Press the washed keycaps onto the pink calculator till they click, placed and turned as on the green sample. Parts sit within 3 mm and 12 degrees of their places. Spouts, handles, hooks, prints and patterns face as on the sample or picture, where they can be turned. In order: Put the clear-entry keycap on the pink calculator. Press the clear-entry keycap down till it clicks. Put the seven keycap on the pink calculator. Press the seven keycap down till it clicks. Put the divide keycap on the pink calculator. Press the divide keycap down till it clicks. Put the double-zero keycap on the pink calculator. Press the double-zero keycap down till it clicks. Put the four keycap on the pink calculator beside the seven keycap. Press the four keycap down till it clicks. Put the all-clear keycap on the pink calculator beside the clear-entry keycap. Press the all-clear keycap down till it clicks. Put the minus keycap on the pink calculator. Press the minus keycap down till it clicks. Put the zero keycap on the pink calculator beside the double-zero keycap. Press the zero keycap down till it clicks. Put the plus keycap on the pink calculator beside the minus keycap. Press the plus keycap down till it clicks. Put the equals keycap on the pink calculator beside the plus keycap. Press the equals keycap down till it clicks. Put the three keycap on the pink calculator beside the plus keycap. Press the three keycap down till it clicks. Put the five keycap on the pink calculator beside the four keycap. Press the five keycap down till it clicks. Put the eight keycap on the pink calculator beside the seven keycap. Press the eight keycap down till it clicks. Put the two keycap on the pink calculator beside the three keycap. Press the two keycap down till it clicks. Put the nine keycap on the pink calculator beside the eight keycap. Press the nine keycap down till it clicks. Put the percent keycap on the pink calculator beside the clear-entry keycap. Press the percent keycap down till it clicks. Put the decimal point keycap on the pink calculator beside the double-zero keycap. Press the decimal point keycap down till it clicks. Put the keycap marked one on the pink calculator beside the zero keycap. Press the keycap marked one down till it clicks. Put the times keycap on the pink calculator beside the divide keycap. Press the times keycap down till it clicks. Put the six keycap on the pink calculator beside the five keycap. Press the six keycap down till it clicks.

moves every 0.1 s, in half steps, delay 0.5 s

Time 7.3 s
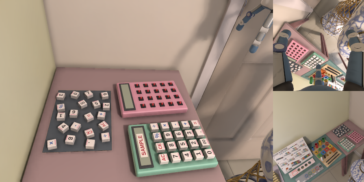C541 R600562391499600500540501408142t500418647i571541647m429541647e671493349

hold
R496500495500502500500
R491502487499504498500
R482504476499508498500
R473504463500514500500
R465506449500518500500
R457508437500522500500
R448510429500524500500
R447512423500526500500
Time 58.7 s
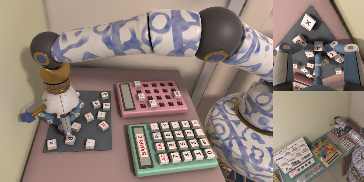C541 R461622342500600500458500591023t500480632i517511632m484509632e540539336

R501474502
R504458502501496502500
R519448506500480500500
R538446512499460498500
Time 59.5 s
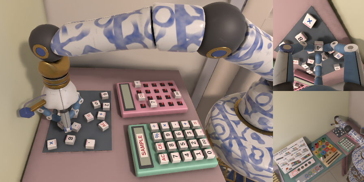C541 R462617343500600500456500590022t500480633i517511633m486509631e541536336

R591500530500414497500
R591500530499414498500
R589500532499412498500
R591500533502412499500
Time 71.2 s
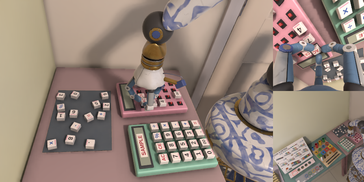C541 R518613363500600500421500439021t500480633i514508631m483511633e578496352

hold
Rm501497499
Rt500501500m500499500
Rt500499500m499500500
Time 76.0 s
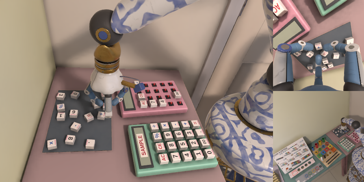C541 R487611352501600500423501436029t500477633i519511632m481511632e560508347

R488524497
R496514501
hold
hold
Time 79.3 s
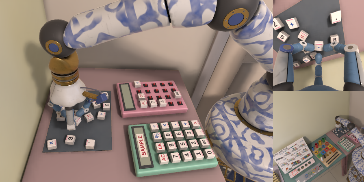C541 R468614344500600500428500430021t500480633i517511633m486508631e545525344

R578498560500484497500
R576498561500484497500e544464523
R576500561500482497500e542468521
R576500561500482500500
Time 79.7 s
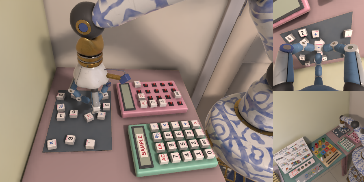C541 R481609355499600499437499422021t500480633i517511633m486508631e555512350

R577500563500484500500
R575500559500484497500i499496498
R570500556500484497500
R560502548502484499500
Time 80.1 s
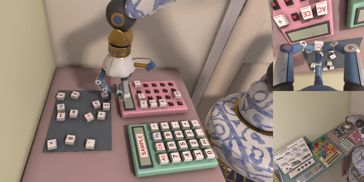C541 R498609369500600500448500414021t500480633i517511633m486508631e566502356

R550504538502484499500
R533506525499488498500
R519508516499492498500
R507506507
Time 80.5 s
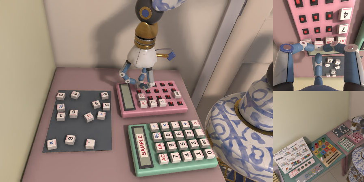C541 R515609383499600500460499408021t500480633i517511633m486508631e576496362

hold
R500500500502500499500
hold
hold
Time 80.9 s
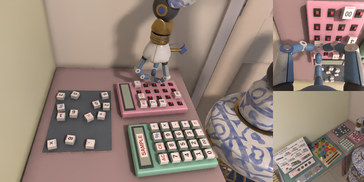C541 R526610391500600500471500404022t500480633i518510633m486508631e581494365

R498510501500504500500
R498520501500508500500
R498520501500508500500
R501512502
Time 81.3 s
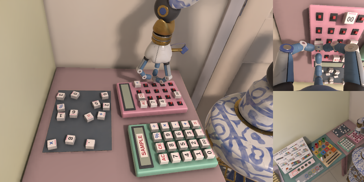C541 R527611392500600500472500404022t500480633i518510633m486508631e581494366

R501506502
R500504500
hold
hold
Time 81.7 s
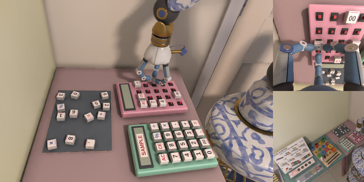C541 R526613393500600500469500405022t500480633i518510633m486508631e579495366

hold
Rt500501499i499498499
Rt500500499i499500500
Rt500499500i501501500m499501500
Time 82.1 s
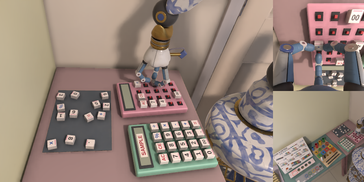C541 R526615393500600500468500405022t500480633i518510633m486508631e578495366

R500500500t500498500i502501500m498501500
Rt500497500m497502500
Rt500498500i501500500m497502501
R500496500m497502501
R500490500i499500500m498501501
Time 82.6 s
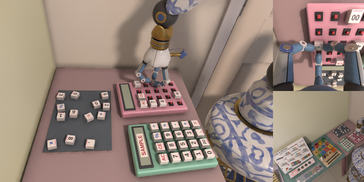C541 R526615393500600500468500405022t500480633i518511633m486508631e578495366

R506490501t500506500i495497500m503498501
R513496501i491495500
R516500501i495497500
Rt500504500i495497500m504497500
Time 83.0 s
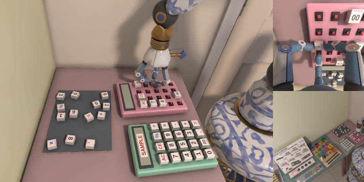C541 R526615393500600500468500405027t500478633i520511633m483510631e578495366

Rt500504500m504497500
Rt500504500i495497500m504497500
Rt500505500i495497500m505498500
Rt500505500i495497500m505498500
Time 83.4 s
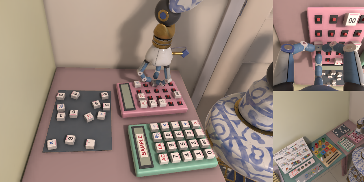C541 R528614393500600500468500405018t500483633i514508633m485509633e580494366

Rt500505500i495497500m505498500
Rt500505500m505497500
Rt500501499i498499498m501499499
Rt500503498i495497496m504497497
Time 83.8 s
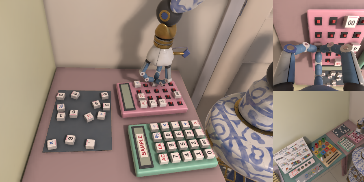C541 R529614393500600500468500405009t500487633i510506633m489506633e581494366

R500504500t500504497
R500506500t500504498
R500508500i495497497
R500508500
R500512500t500506497i492495495m507496495
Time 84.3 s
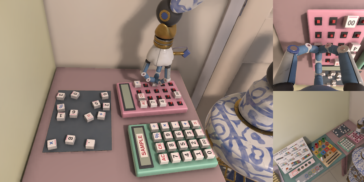C541 R529614393500600500468500405000t500492634i506504634m493504634e581494366

R500514500t500508495i489493492m511494492
hold
R500512500t500508495i489493492
hold
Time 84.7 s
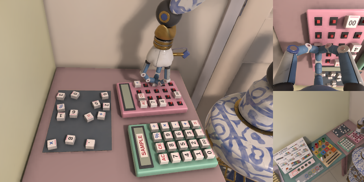C541 R529615393500600500468500405000t500492633i506504633m493504633e580494366

hold
R489492498
R473476493500498500500
R442478485500488500500t500502497i496496495m504498496
R416488479500480500500t500491500i507503498m493504499
R398498475500476500500t500485501i514507500m486508500
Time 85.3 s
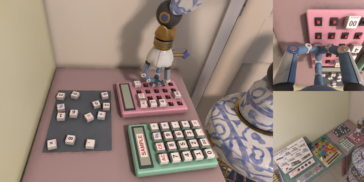C541 R529615393500600500468500405000t500493632i506504633m494503632e580495366

R393500471498476501500t500485502i514508501m486508501
R393500471498476501500t500491500i510506501e434542491
R391500472500476503500
R391500472500474503500
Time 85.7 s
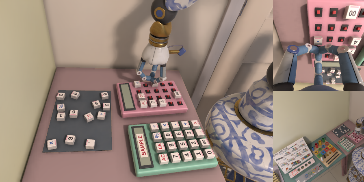C541 R522612391500600500472500404000t500493633i505504633m494503633e578495366

R392500474501474502500
R395502475501476502500
R401506473500476503500
R422518480500476503500
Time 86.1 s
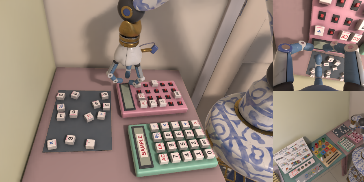C541 R500611385501600500489500401028t500477634i519511633m481511632e564504364

R442530488500476503500
R465532493500482503500
R486526498500488503500
R497514500
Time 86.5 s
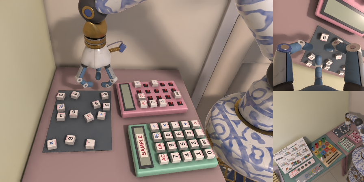C541 R476612378501600500508500400031t500476633i520512632m479512633e549517364

hold
hold
hold
R501506502
